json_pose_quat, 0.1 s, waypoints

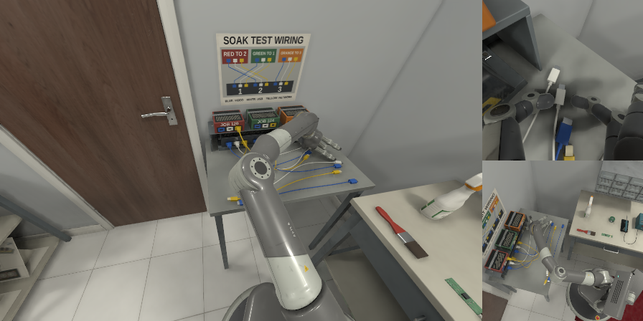R 844 22 16, 54 -35 -76, -43 -90 11, 27, tips 0 -26 158, 30 125 157, 0 24 160, -30 125 156. Base. Head 17 41. Camera 37 207 559, 71 20 -67, 28 -96 1
{"arm": {"position": [0.844, 0.022, 0.016], "rotation": [0.126, 0.919, -0.191, 0.322], "gripper": 0.027, "thumb": [0.000, -0.026, 0.158], "index": [0.030, 0.125, 0.157], "middle": [0.000, 0.024, 0.160], "ring": [-0.030, 0.125, 0.156]}, "base": [0.000, 0.000, 0.000], "head": [0.289, 0.721]}

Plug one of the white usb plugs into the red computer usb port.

{"arm": {"position": [0.844, 0.022, 0.006], "gripper": 0.028, "index": [0.030, 0.126, 0.157], "middle": [0.000, 0.025, 0.160]}, "head": [0.284, 0.722]}
